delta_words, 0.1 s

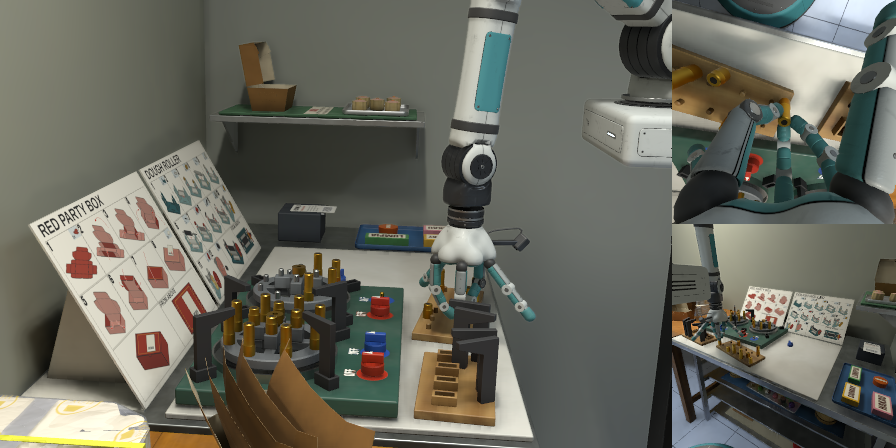R 218 455 1274, 0 100 0, -74 0 -68, 13, tips 0 -15 147, 112 -36 130, 9 12 147, -8 11 147, -113 -36 129. Base. Camera 525, 0 24 97, 100 -2 0

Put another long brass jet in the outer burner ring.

R right 0 close 13t500513493i494502505m494492495r505494495l507502506 B500500500
